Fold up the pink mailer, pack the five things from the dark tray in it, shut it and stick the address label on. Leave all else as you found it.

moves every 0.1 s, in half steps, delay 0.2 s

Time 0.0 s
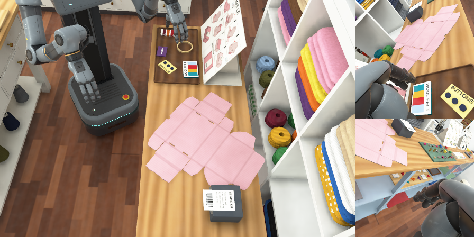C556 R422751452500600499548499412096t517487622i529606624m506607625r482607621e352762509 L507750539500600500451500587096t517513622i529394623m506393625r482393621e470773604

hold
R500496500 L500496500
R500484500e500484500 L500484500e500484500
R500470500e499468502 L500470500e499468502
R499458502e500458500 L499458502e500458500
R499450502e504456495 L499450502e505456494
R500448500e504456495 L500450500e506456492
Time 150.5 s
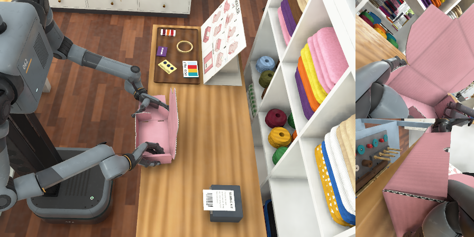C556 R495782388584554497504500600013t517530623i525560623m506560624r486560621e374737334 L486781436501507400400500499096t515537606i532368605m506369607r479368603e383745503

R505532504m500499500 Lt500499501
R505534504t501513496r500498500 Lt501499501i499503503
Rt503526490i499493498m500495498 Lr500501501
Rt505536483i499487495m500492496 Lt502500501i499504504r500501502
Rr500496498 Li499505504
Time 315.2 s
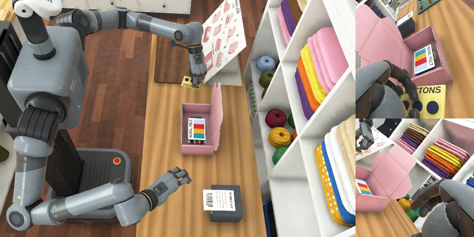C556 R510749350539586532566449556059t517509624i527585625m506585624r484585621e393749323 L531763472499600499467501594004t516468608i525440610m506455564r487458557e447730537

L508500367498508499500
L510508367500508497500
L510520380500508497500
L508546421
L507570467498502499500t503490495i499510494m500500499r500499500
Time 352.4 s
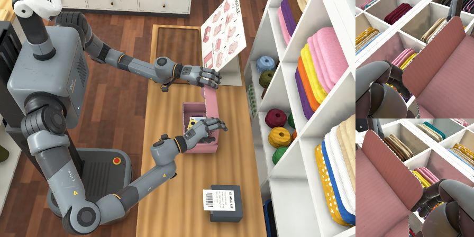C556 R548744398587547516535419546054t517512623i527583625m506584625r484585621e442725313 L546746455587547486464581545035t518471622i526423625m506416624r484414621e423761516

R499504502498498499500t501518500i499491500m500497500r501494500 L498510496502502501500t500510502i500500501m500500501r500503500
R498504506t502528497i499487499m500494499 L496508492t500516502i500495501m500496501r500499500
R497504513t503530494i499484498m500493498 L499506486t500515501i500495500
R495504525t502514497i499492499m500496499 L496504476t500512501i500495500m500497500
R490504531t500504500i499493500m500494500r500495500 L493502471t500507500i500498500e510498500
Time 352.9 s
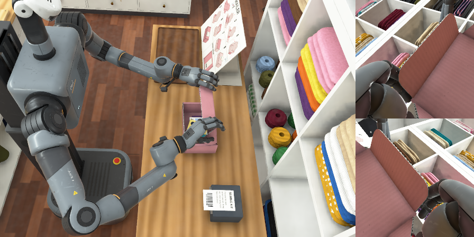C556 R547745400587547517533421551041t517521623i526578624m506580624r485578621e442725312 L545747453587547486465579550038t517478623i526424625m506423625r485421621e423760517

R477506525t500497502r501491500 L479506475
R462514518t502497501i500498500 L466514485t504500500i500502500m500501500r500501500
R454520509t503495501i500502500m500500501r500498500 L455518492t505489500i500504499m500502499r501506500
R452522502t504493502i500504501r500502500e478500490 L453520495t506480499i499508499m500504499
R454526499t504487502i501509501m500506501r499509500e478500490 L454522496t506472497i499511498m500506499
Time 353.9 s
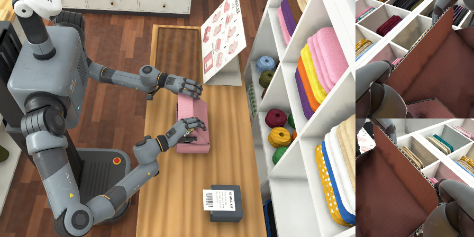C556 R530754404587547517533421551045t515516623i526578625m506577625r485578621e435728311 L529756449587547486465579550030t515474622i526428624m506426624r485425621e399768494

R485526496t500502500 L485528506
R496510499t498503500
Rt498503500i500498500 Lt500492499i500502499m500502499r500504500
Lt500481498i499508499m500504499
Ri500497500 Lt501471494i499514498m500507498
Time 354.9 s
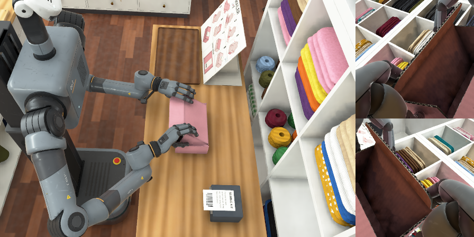C556 R525762403587547517533421551046t517515624i526577625m506578625r485578621e432730310 L523763450587547486466580550023t517467621i526425624m506430623r485426621e390767482

L500502500t500504501i500503500r500503500
Lt500503501
Lt501503501i500502500m500499501
hold
Lt501502500
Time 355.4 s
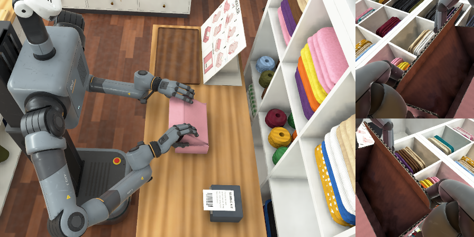C556 R525762403587547517533421551046t517515624i526578625m506578625r485578621e432729310 L523763450587547486466580550028t516474623i526426625m506432624r486433621e389767482

Li500502500
hold
hold
Li500502500
R499498502 L497496500t501500500i500501500
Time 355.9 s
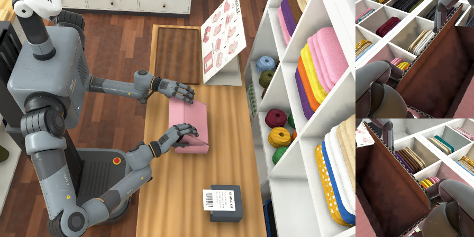C556 R525762403587547517533421551047t517515624i526578625m506578625r485578621e432729310 L523763450587547486466580550033t516477623i526425625m506431625r486434621e389767482

R485480503500502500500 L489476504500502500500e500498554
R476460504500504500500t500499500i500502500m500502500r500502500 L484454507500504500500t500501500i500499500m500499500r500499500
R493454499500504500500 L498450519t500501500m500498500r500498500
R514456489i500502500 L519454531t500502500i500497500m500497500r500497500
R522464464 L526458550t500504500i500496500m500494500r499494500
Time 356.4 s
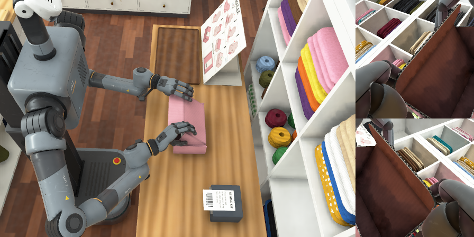C556 R522758403587547516534421550047t517514624i526578625m506579625r485579621e430728309 L521759450587547485466579550034t516478623i526425625m506431625r486434621e390767492

R514474445502502501500t500501500i500499500m500499500r500498500 L520458560502502501500t500503500i500498500m500496500r500496500
R503468456508510506500t500506499i500496499m500498499e485462483 L514454543505504504500t500507500i501494500m500492500r499489500
R497462482512520510500t500513498i499493499m500496499e494490495 L515456520506506508500i500497500
R498462493514524514500t500501500i500499500m500498500r500499500e499504502 L517460511507508511500t501501500i500503500m500499500r500497500e578396623
R499464494517524517500t500501500i500500501r500497500e503508503 L523472498513510516500t501503500i500500499m500497500r500497500e588378605
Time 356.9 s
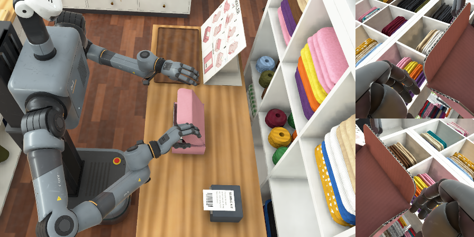C556 R525749394587548514536420549048t517514624i527579625m506580625r485579621e428719305 L526748461586548484466579552042t516481623i526421625m506425625r485428621e402758522

R497460495519526518500t500496501i500500501m500499501e509514508 L523484478519516524500e604352587
R495458496519528518500i500499500m500498500e517518511 L523492472526518529500t500503500e607342561
R496462499517528517500t500501500i500497500m500496500r500497500e526522516 L523496478524518527500t500503500i500498500m500498500r500497500e593354532
R496470505516524515500t500506499i500496499m500498499 L522496479520516526500e578376509
R495476509514520514500t500502500i500498500m500498500 L522496479518514525500e565396496
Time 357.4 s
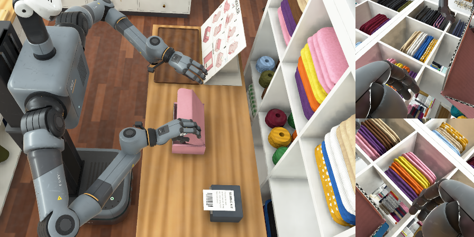C556 R524737392580561503558422522040t517519624i526576625m506576625r485576621e429721306 L532741458573566481461563567053t517488623i527418624m506418625r484419621e428722549

R497478510513520513500 L519496477518514522500e564404485
R497480513511518512500 L520496475518516522500t500502500i500498500m500498500r500499500
R497488526507510511500 L522496476517514524500e556410469
R497494539502504507500 L523494475517514524500r500499500e554418462
R497498544501502506500 L518498471517516524500
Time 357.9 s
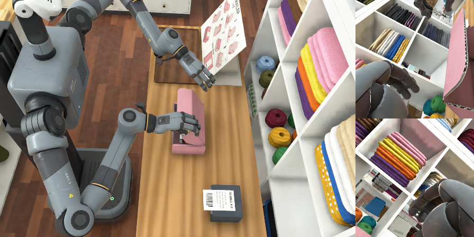C556 R523731394571571498571429499035t517521624i526573625m506573625r485573621e438729312 L537741452554583485460541582057t517490623i527417624m506417625r484416621e447693547

R497498544499500507500 L520496472518514522500r500499500
R497500544499498507500 L523494475518514522500t500501500i500499500m500499500r500498500
R499504543499500507500e537512540 L521496474518514522500e548450438
R499504543501500506500e535508539 L520496470518514522500t500501500i500499500m500499500
R499504546501500506500 L518498471517514524500
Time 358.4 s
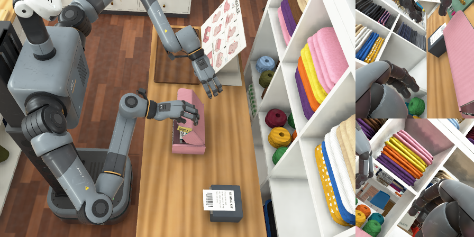C556 R522730405566576497575434497036t517521624i526573625m506573625r485573621e449736323 L543741446534594493466519592060t517491624i527415624m506415625r484415621e461670533

R499504548499500507500 L524498468517516524500t500502500i500498500m500498500r500499500
R499506558501498508500 L533500460521518528500
R499506568502498510500 L538502451528520533500r500499500
R499506556501500508500e533504558 L530500457521518528500
R498504524 L512500482510508513500
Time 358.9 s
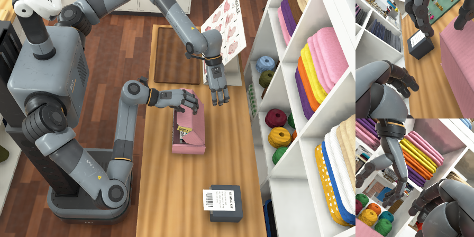C556 R522732419560580497580440497036t517521624i526573625m506573625r485573621e458739337 L549741438512599507479496598063t517493624i527413624m506413625r484413621e476672515

L501498498
hold
hold
L502500501500500500500
L503502500
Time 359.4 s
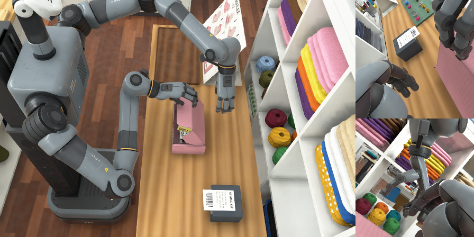C556 R521733426557582497582443497036t517521624i526573625m506573625r485573621e463740344 L552741432500599516489484598064t517494624i527413624m506413625r484413621e483675501

R504500498
hold
hold
hold
hold
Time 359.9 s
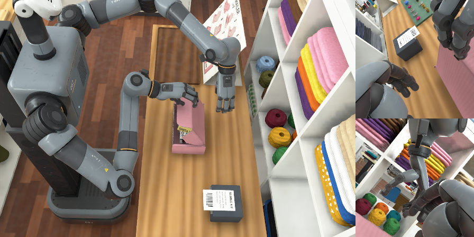C556 R522733426557582498582443497036t517521624i526573625m506573625r485573621e463740344 L552741432500599516489484598064t517494624i527413624m506413625r484413621e483675501

R503504497500502500500 L496542492497500503500
R505508497500504500500 L493584484495500506500e513542487
R505506497 L492604481494500508500e515552481
R504502498 L494600479494500508500e511554480
L488596483495500506500e511552480
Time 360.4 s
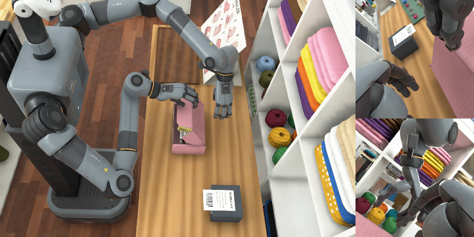C556 R522734425557582497582443495036t517521624i526573625m506573625r485573621e462740344 L551753430497599514489486598064t517494624i527413624m506413625r484413621e484680500

L483588486496500505500
L478574492497500503500
L476558498
L484532500
hold
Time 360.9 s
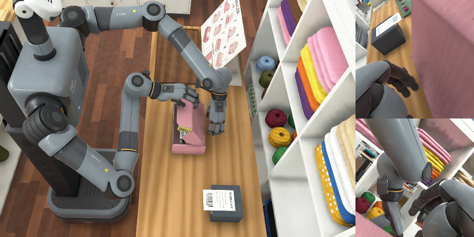C556 R523734425557582497582443495036t517521624i526573625m506573625r485573621e463741344 L546777426491599510490489599064t517494624i527413624m506413625r484413621e486693496

hold
hold
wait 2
R496498502 L499500502
hold
hold
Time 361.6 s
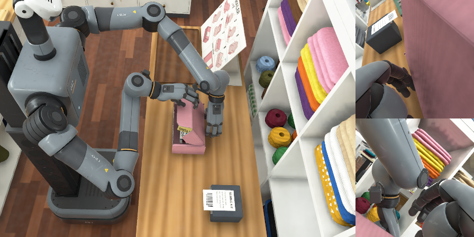C556 R523734425557582497582443495036t517521624i526573625m506573625r485573621e463741344 L545779426492599510490489599064t517494624i527413624m506413625r484413621e486695497

hold
R494514501
R489528501
R484532500
R482532500
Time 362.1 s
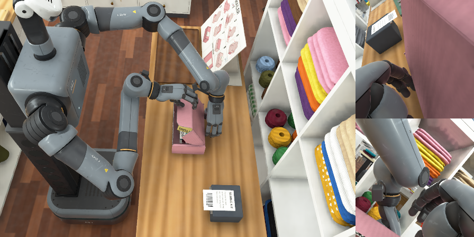C556 R521736425557582497582443495035t517521624i526573625m506573625r485573621e462741344 L545779426492599510490489599064t517494624i527413624m506413625r484413621e486695497

R479530501t500498500e486506491
R480530499t500497500
R484532500
R490534500
R494536501t500498500 L500498500
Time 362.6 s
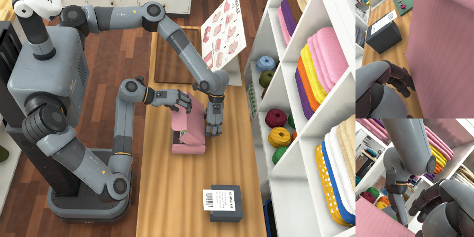C556 R516744426557582497582443495035t517521623i526573625m506573625r485573621e458744342 L545779426492599510489489599064t517494624i527413624m506413625r484413621e486695497

R498536499
R507534501
R516532500t499499500e498498496
R523528500
R524526499499500494500
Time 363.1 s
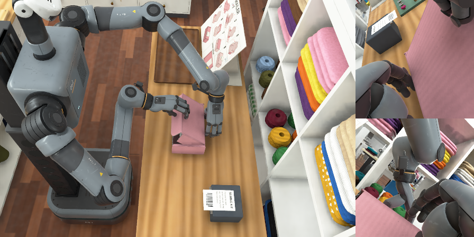C556 R516753426557582497582443495037t517519623i526573625m506573625r485573621e455746341 L545779426492599510489489599064t517494623i527413624m506413625r484413621e486695497

R511530499499500486500t500502501 Li500501501
R494536498499500479500
R484536500500500474500t501503501
R483532499499500476500t501503500 Lt501500500i500501500
R490522500499500486500
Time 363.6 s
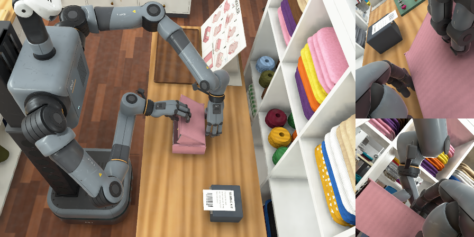C556 R518760426566575496575434496038t516519624i526573625m506573625r485573621e453747340 L545779426492599510489489599064t516494623i527413625m506413625r484413621e486695497

R497510500499500494500
hold
hold
R492508504501500506500t501503499m500498499e502500501 Lt502500501
R482514506501500514500i500498499e497504503 Li500500499
